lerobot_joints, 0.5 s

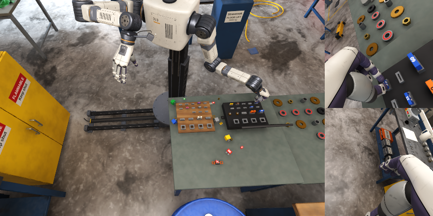R joints 113 18 -85 101 -103 93 -98, 520 15 1380, 0 0 -100, 100 0 0, 96, tips 15 -12 123, 21 106 124, 4 106 125, -13 107 122, -28 104 102. L joints -16 11 72 103 -10 -86 51, 72 685 958, 0 -1 -100, 50 -87 1, 0, tips 15 -37 124, 16 -55 125, 6 -43 75, -10 -40 66, -22 -39 60. Torso joints 893. Base. Camera 943 439 2019, -43 -26 -86, -46 89 -4
{"right_j1.pos": 113.0, "right_j2.pos": 17.8, "right_j3.pos": -84.5, "right_j4.pos": 100.5, "right_j5.pos": -102.9, "right_j6.pos": 93.5, "right_j7.pos": -98.2, "right_grip.pos": 100, "right_thumb_x.pos": 15.0, "right_thumb_y.pos": -12.0, "right_thumb_z.pos": 123.1, "right_index_x.pos": 21.1, "right_index_y.pos": 105.6, "right_index_z.pos": 124.2, "right_middle_x.pos": 4.0, "right_middle_y.pos": 106.3, "right_middle_z.pos": 125.3, "right_ring_x.pos": -12.5, "right_ring_y.pos": 106.7, "right_ring_z.pos": 121.6, "right_little_x.pos": -28.1, "right_little_y.pos": 104.4, "right_little_z.pos": 102.2, "left_j1.pos": -15.7, "left_j2.pos": 11.0, "left_j3.pos": 71.5, "left_j4.pos": 103.1, "left_j5.pos": -10.4, "left_j6.pos": -85.6, "left_j7.pos": 51.5, "left_grip.pos": 0, "left_thumb_x.pos": 14.7, "left_thumb_y.pos": -37.4, "left_thumb_z.pos": 124.3, "left_index_x.pos": 16.2, "left_index_y.pos": -55.2, "left_index_z.pos": 125.1, "left_middle_x.pos": 6.3, "left_middle_y.pos": -43.3, "left_middle_z.pos": 74.6, "left_ring_x.pos": -9.8, "left_ring_y.pos": -40.2, "left_ring_z.pos": 66.0, "left_little_x.pos": -21.6, "left_little_y.pos": -38.9, "left_little_z.pos": 59.9, "t1.pos": 892.6, "forward.pos": 0.0, "left.pos": 0.0, "turn_left.pos": 0.0}

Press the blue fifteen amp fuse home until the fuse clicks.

{"right_j1.pos": 113.1, "right_j2.pos": 16.8, "right_j3.pos": -84.6, "right_j4.pos": 99.5, "right_j5.pos": -102.9, "right_j6.pos": 93.7, "right_j7.pos": -98.4, "right_grip.pos": 100, "right_thumb_x.pos": 14.9, "right_thumb_y.pos": -12.0, "right_thumb_z.pos": 123.1, "right_index_x.pos": 21.1, "right_index_y.pos": 105.6, "right_index_z.pos": 124.3, "right_middle_x.pos": 3.9, "right_middle_y.pos": 106.3, "right_middle_z.pos": 125.3, "right_ring_x.pos": -12.6, "right_ring_y.pos": 106.7, "right_ring_z.pos": 121.6, "right_little_x.pos": -28.1, "right_little_y.pos": 104.3, "right_little_z.pos": 102.2, "left_j1.pos": -15.5, "left_j2.pos": 10.7, "left_j3.pos": 71.2, "left_j4.pos": 101.4, "left_j5.pos": -10.3, "left_j6.pos": -84.9, "left_j7.pos": 51.5, "left_grip.pos": 0, "left_thumb_x.pos": 15.8, "left_thumb_y.pos": -37.4, "left_thumb_z.pos": 124.3, "left_index_x.pos": 15.7, "left_index_y.pos": -56.0, "left_index_z.pos": 125.6, "left_middle_x.pos": 6.3, "left_middle_y.pos": -43.3, "left_middle_z.pos": 74.7, "left_ring_x.pos": -9.8, "left_ring_y.pos": -40.2, "left_ring_z.pos": 65.3, "left_little_x.pos": -21.4, "left_little_y.pos": -38.9, "left_little_z.pos": 60.0, "t1.pos": 890.8, "forward.pos": 0.1, "left.pos": -0.1, "turn_left.pos": 0.0}
